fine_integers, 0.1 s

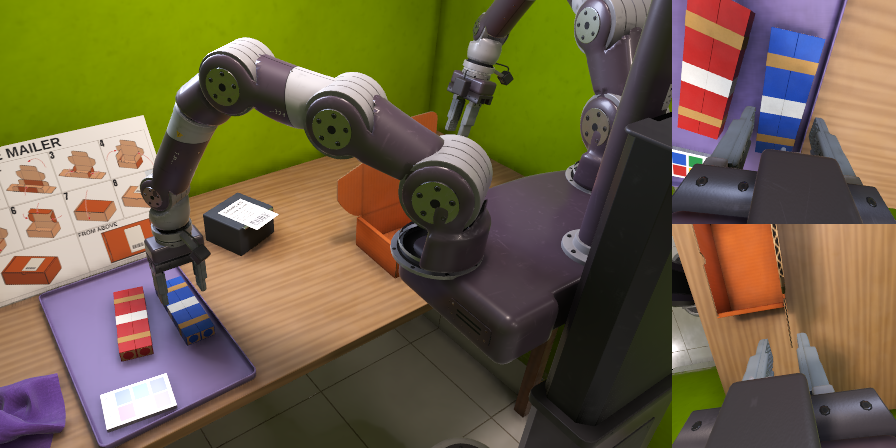R 471 -241 230, -1 26 -96, 100 3 0, 30. L 447 453 67, 0 0 -100, 2 -100 0, 64. Base. Camera -407 669 790, 69 -46 -56, -54 -84 2
47131,-24098,23005,-20441,-21104,-2724,3024,44695,45264,6728,-31396,-383,12,6414,0,0,0

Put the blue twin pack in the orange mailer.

47171,-24065,22994,-20433,-21095,-2714,3024,44720,45378,3993,-31358,-389,-74,6414,22,28,1
